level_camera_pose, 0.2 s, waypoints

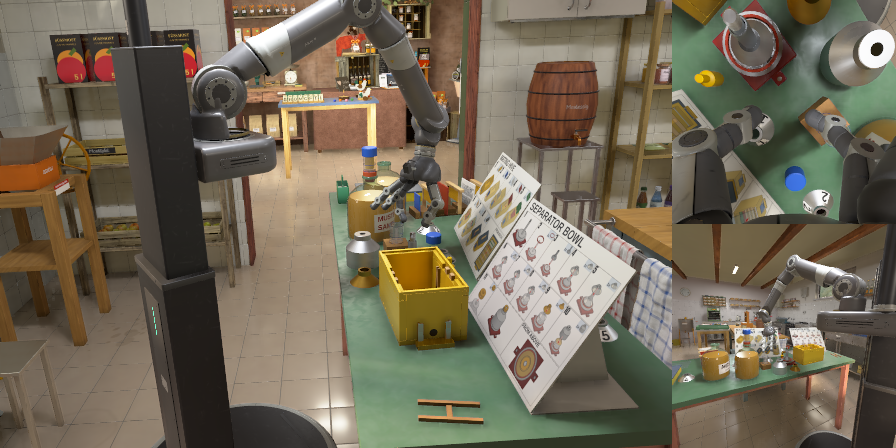R 207 489 1471, -18 96 -20, -77 -1 64, 49, tips 0 -38 176, 30 124 157, 0 35 178, -30 125 157. Base. Camera 629, -1 32 95, 100 4 0
R552622618482596480423499564049t500500500i500500500m500500500r500500500 B500500500

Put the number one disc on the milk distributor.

R554623619483598486434499575049
